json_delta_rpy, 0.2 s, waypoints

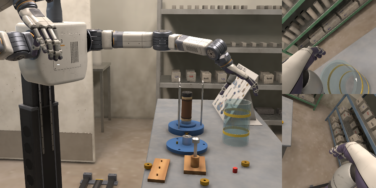R 496 -380 450, 0 0 -100, 100 0 0, 96, tips 15 -12 123, 21 106 124, 4 106 125, -13 107 122, -28 104 102. L 766 415 222, 0 0 -100, -83 -56 0, 96, tips 16 27 115, 21 -121 115, 4 -121 116, -12 -122 113, -28 -118 91. Base. Camera 1386 -1022 577, -61 76 -23, 78 63 0

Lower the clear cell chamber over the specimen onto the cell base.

{"right": {"position": {"x": 0.3, "y": 0.4, "z": 0.1}, "thumb": {"thumb_x": -0.1, "thumb_y": 0.0, "thumb_z": 0.0}}, "left": {"position": {"x": 0.1, "y": 0.0, "z": -28.6}, "rotation": {"roll": -0.1, "pitch": -0.1, "yaw": 0.0}, "thumb": {"thumb_x": -1.0, "thumb_y": -4.0, "thumb_z": 2.5}, "index": {"index_x": 0.0, "index_y": 6.0, "index_z": 4.0}, "middle": {"middle_x": 0.0, "middle_y": 6.0, "middle_z": 4.0}, "ring": {"ring_x": 0.0, "ring_y": 6.0, "ring_z": 4.0}, "little": {"little_x": 0.0, "little_y": 3.0, "little_z": 3.0}}, "base": {"forward": 0.0, "left": 0.1, "turn_left": 0.0}}
